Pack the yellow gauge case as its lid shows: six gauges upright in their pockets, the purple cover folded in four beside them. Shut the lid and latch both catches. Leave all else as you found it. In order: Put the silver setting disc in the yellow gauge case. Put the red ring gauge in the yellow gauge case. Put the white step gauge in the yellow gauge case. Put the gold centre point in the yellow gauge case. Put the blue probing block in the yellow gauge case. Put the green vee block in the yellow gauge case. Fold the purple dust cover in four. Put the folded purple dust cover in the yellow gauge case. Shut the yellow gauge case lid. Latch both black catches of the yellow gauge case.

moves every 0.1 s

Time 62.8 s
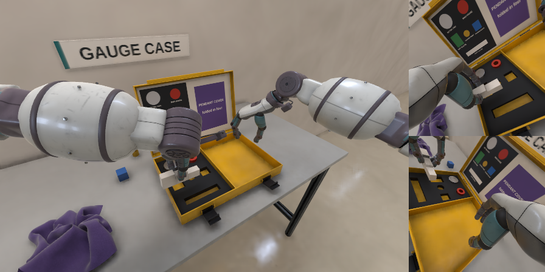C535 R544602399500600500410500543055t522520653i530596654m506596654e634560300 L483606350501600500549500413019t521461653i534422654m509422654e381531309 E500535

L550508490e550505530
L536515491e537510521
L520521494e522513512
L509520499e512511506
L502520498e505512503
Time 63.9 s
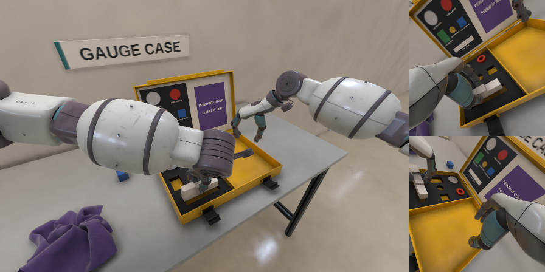C535 R544602399500600500410500543055t522520653i530596654m506596654e634559300 L497616347500600500549500413018t522461653i534422655m509422654e398537320 E500535

L504502498502501500500
L508504496503501499500
L507504496
hold
hold
hold
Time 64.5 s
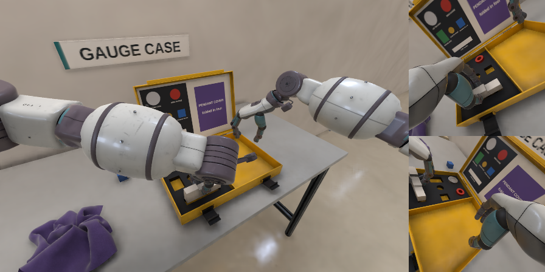C535 R544602399500600500410500543055t522520653i530596654m506596654e634559300 L499618346501600502548502412018t522461653i534422655m509422654e399538320 E500535

L503499500500500502500
L505498500500500503500
hold
hold
hold
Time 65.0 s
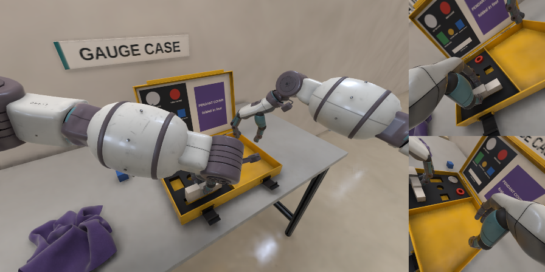C535 R543602399500600500410500543055t522520653i530596654m506596654e633559300 L500617346499600502548503412018t522461653i534422655m509422654e402537322 E500535

hold
L499500500502500500500
L499500501503501500500
hold
hold
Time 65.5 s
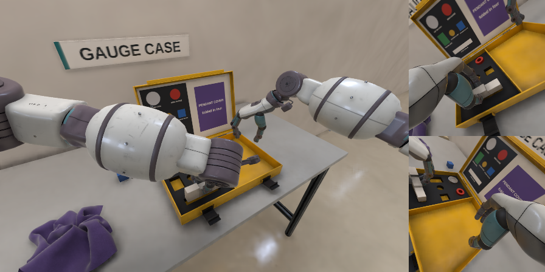C535 R544602399500600500410500543055t522520653i530596654m506596654e634559300 L500617347499600505548505412018t522461653i534422655m509422654e402538321 E500535

Lt501483495i498510497
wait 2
L500502500
L499504500
L499506500
L500505500
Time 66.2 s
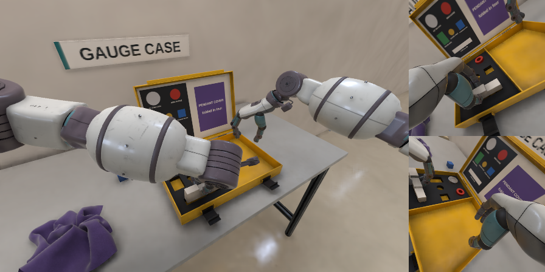C535 R544602399500600500410500543055t522520653i530596654m506596654e634559300 L500619347499600505548505412019t522461653i533422654m509422654e402539321 E500535

L501506500e503500501
L500507500
L500509500
L499510499
L500507500
